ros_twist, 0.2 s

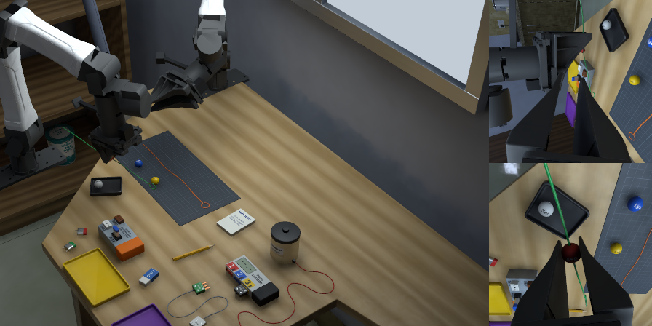R 252 -172 87, 9 5 -100, -24 97 3, 18. L 244 -38 174, 7 -91 -41, 16 41 -90, 20. Camera 1574 -878 1244, -59 51 -62, 64 77 2

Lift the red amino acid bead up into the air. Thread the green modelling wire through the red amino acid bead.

right_twist: {linear: {x: 0.038, y: -0.031, z: -0.116}, angular: {x: -0.10, y: -0.02, z: 0.08}}
right_gripper: {position: 0.008}
left_twist: {linear: {x: 0.000, y: 0.014, z: 0.006}, angular: {x: 0.00, y: 0.00, z: 0.00}}
left_gripper: {position: 0.020}
